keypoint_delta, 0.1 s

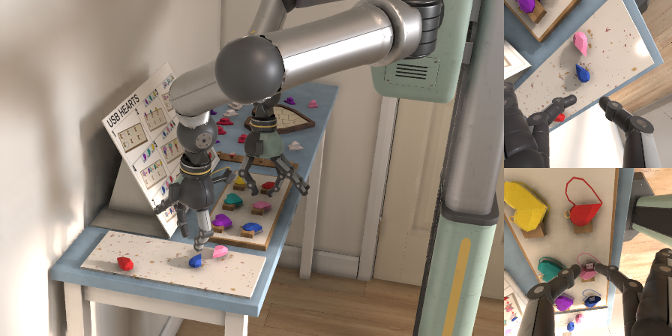R 67 816 1544, 4 99 -16, 97 -7 -21, 19, tips 0 -20 145, 23 100 132, 0 17 147, -23 102 129. L -81 777 1255, -3 100 4, 56 5 -82, 33, tips 0 26 145, 23 -103 129, 0 -25 146, -23 -103 129. Base. Camera 1669, 2 44 90, 100 -5 0

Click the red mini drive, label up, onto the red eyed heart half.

R492485531497500500505499498t500501500i500503497m500499500r500500500 L500500501500500499500500499t500500500i500499500m500500500r500500500 B500500500
